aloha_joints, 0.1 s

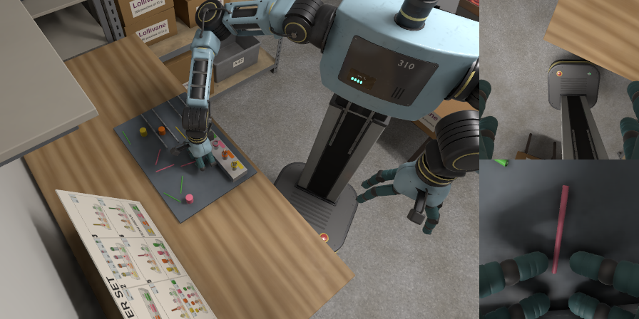R joints -8 73 -20 108 -116 69 -36, 352 -405 0, 0 0 -100, -50 -87 0, 14, tips 19 -15 109, 19 15 109, -19 15 109, -19 -15 109. L joints 102 37 -76 101 -76 109 -22, 434 126 370, 0 0 -100, 0 -100 0, 112, tips 19 66 131, 19 -66 131, -19 -66 131, -19 66 131. Torso joints 783. Base. Camera 830 -38 965, -48 -22 -85, -48 88 4
[1.781, 0.653, -1.324, 1.771, -1.320, 1.898, -0.389, 1.00, 0.019, 0.066, 0.131, 0.019, -0.066, 0.131, -0.019, -0.066, 0.131, -0.019, 0.066, 0.131, -0.147, 1.274, -0.345, 1.877, -2.032, 1.212, -0.627, 0.12, 0.019, -0.015, 0.109, 0.019, 0.015, 0.109, -0.019, 0.015, 0.109, -0.019, -0.015, 0.109, 0.783, 0.000, 0.000, 0.000]

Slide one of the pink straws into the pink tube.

[1.782, 0.652, -1.324, 1.770, -1.320, 1.898, -0.389, 1.00, 0.019, 0.066, 0.131, 0.019, -0.066, 0.131, -0.019, -0.066, 0.131, -0.019, 0.066, 0.131, -0.145, 1.270, -0.348, 1.873, -2.033, 1.212, -0.630, 0.05, 0.019, -0.010, 0.109, 0.019, 0.011, 0.109, -0.019, 0.011, 0.109, -0.019, -0.012, 0.109, 0.783, 0.000, 0.000, 0.000]
